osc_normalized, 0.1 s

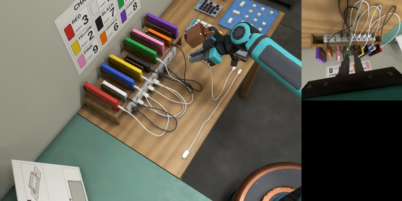R 676 -214 200, 71 26 -65, -34 94 1, 15. Camera 380 472 1199, 30 -39 -87, -86 -51 -6

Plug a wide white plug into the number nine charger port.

[0.076, -0.119, -0.023, 0.010, 0.007, -0.110, 1.00]
